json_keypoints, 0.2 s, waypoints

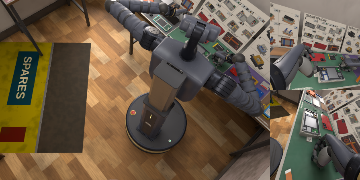R 413 -112 799, -11 8 -99, 55 84 0, 0, tips 17 35 106, 19 55 108, 6 43 70, -9 40 62, -21 39 56. L 450 167 962, 1 -78 -62, -100 -2 0, 6, tips 18 -32 106, 18 -63 108, 7 -43 74, -10 -40 66, -22 -39 60. Base. Camera -596 -141 2164, 33 22 -92, 62 -79 4
{"right": {"points": [426.2, -121.6, 918.1, 407.4, -120.6, 799.2, 418.4, -103.9, 799.3], "thumb": [17.3, 34.7, 106.4], "index": [18.7, 54.6, 108.2], "middle": [6.3, 43.5, 69.8], "ring": [-9.5, 40.2, 61.8], "little": [-20.9, 39.1, 56.0]}, "left": {"points": [448.3, 260.6, 1037.2, 437.1, 166.5, 962.4, 463.1, 166.9, 962.5], "thumb": [17.8, -32.0, 106.4], "index": [17.7, -62.6, 108.3], "middle": [6.6, -43.4, 73.7], "ring": [-10.1, -40.0, 66.0], "little": [-21.6, -38.8, 59.8]}, "base": [0.0, 0.0, 0.000]}

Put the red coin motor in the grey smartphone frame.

{"right": {"points": [426.5, -121.9, 924.1, 407.4, -120.6, 805.2, 418.4, -103.9, 805.3], "thumb": [17.5, 37.9, 105.2], "index": [18.7, 51.6, 106.8], "middle": [6.3, 43.5, 66.8], "ring": [-9.5, 40.3, 60.4], "little": [-20.9, 40.1, 54.0]}, "left": {"points": [448.5, 261.1, 1036.3, 436.7, 167.0, 961.5, 463.8, 167.4, 961.6], "index": [17.6, -62.5, 108.2], "middle": [6.6, -43.5, 73.9], "ring": [-10.2, -40.2, 65.6], "little": [-20.9, -38.9, 58.9]}, "base": [0.0, 0.0, -0.001]}
